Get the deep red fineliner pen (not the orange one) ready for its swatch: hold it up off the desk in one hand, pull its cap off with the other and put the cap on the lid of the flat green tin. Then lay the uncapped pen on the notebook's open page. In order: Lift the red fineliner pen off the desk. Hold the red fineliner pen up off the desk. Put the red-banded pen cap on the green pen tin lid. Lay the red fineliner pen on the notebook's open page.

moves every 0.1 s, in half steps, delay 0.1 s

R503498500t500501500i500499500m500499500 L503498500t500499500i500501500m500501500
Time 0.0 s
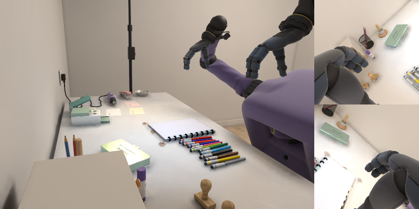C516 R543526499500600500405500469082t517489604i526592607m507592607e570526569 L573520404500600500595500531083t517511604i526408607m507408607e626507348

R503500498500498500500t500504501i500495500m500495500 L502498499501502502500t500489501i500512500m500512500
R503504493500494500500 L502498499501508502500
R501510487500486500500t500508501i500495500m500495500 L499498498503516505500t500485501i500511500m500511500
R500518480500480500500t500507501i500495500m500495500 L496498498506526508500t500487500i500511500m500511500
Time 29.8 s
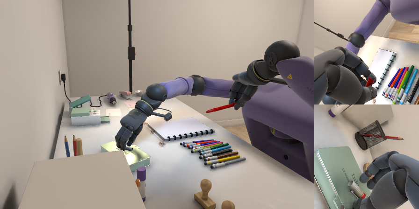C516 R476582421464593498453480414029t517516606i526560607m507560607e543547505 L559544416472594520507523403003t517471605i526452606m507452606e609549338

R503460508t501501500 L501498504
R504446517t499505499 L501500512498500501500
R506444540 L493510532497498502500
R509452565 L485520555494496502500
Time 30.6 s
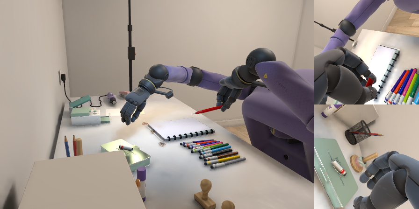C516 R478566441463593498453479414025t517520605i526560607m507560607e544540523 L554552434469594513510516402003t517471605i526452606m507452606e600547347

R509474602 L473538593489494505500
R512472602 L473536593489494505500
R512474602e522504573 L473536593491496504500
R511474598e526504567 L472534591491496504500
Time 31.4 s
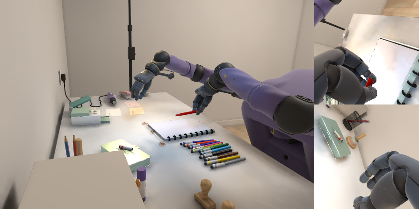C516 R481555488463593497453479414025t517520605i526560607m507560607e556541561 L541570477462592494517501402003t517471605i526452606m507452606e584538387

R509476585e525508539 L485544545495496503500e496500552
R508480573 L495552523e493522527
R507484551500500500500 L499546508
R506488525 L502530503
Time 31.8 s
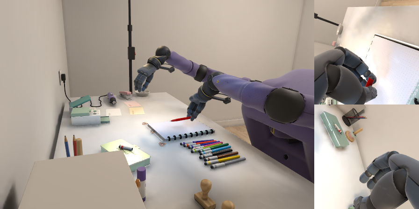C516 R482552503464593497453479414025t517520605i526560607m507560607e561542567 L538580483461592491519499402003t517471605i526452606m507452606e584538394

R503494510 L504516499
hold
hold
hold
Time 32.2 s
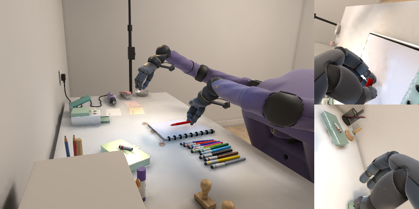C516 R482551506464593497453479414025t517520605i526560607m507560607e563543569 L538583483461592492519499402003t517471605i526452606m507452606e583541394

hold
hold
R503498493 L502496496
hold
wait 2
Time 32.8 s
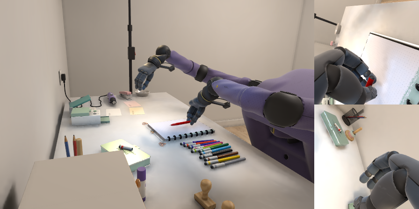C516 R482551505464593497453479414025t517520605i526560607m507560607e562543569 L538583483461592492519499402003t517471605i526452606m507452606e583541394

L502500499
L502504499
L502506499
L504508499
L504508499
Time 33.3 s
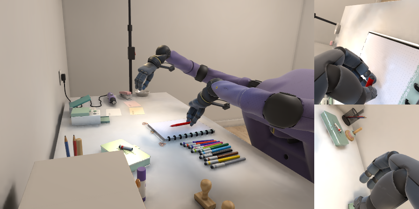C516 R482551505464593497453479414025t517520605i526560607m507560607e562543569 L538584483461592492519499402003t517471605i526452606m507452606e583542394

L502508499
L502508499
L502508499
L503508500i500511494m500504498
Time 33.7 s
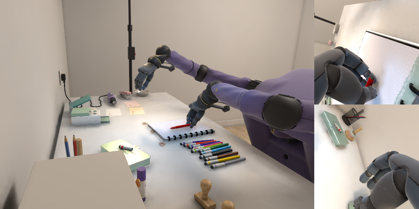C516 R482551505464593497453479414025t517520605i526560607m507560607e562543569 L538587483461592492519499402003t517471605i526452606m507452606e583543394

L503496498
L503496498
hold
hold
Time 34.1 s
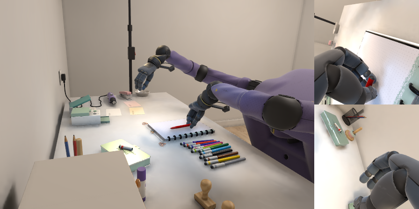C516 R482552505464593497453479414025t517520605i526560607m507560607e562543569 L538587483461592492519499402003t517471605i526453606m507453606e583543394

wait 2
Lt498492497i500506497m500502499
Lt500499500i500501500m500501500
Lt500502500i500498500m500498500
Lt500504500i500496500m500496500
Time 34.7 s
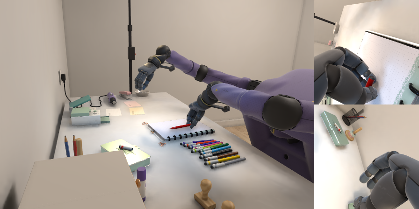C516 R482551505464593497453479414025t517520605i526560607m507560607e562543569 L538587483461592492519499402005t517472605i526452606m507452606e583543394

Lt499508500i500490500m500491500
Lt499509500i500490500m500489500
Lt500504500m500492500
Lt500501500i500495500
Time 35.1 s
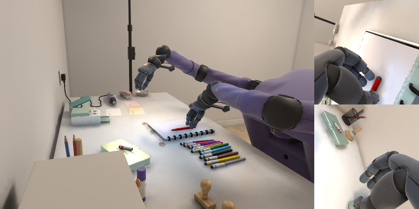C516 R482551505464593497453479414025t517520605i526560607m507560607e562543569 L538587483461592492519499402022t517480605i526442606m507442606e583543394

Li500498500
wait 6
L502496499
L502490499
L503478500
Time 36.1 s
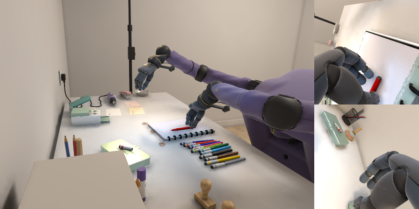C516 R482551505464593497453479414025t517520605i526560607m507560607e562543569 L538586483461592492519499402024t517480605i526440606m507440606e583543394

L504464499
L505446497
L506430491
L509422481e511456492
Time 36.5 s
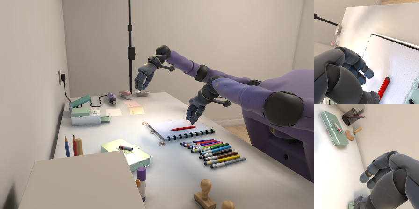C516 R482551505464593497453479414025t517520605i526560607m507560607e562543569 L538580483461592492519499402024t517480605i526440606m507440606e583540394

L512420472e519442482
L514422468e523442477
L513434471e522450479
L509454479
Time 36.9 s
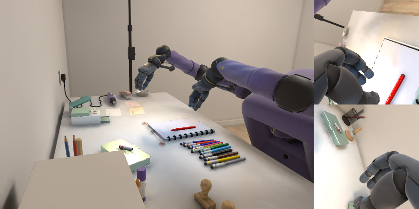C516 R482551505464593497453479414025t517520605i526560607m507560607e562543569 L540561477461592492519499402024t517480605i526440606m507440606e589525389

L508470487
L505486494
L503494498
hold
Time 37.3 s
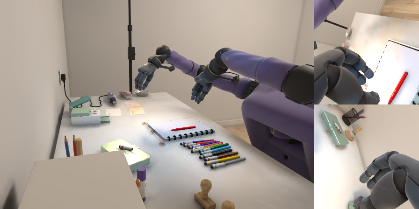C516 R482551505464593497453479414025t517520605i526560607m507560607e562543568 L541557475461592491519499402024t517480605i526440606m507440606e590523388

hold
hold
hold
L503498500
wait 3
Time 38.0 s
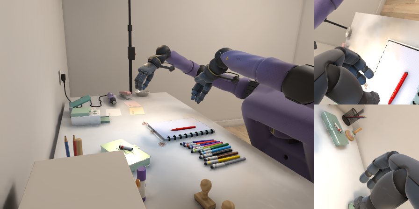C516 R482551505464593497453479414025t517520605i526560607m507560607e562543568 L541557475461592491519499402024t517480605i526440606m507440606e590523388

hold
hold
hold
hold
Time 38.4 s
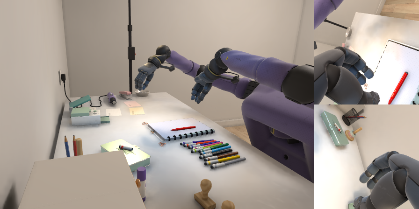C516 R482551505464593497453479414025t517520605i526560607m507560607e562543568 L541557475461592491519499402024t517480605i526440606m507440606e590523388

hold
hold
hold
hold
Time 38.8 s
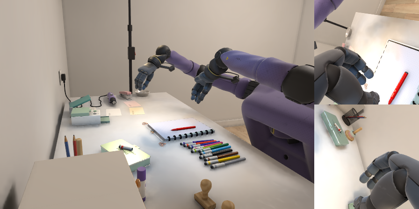C516 R482551505464593497453479414025t517520605i526560607m507560607e562543568 L541557475461592491519499402024t517480605i526440606m507440606e590523388

done
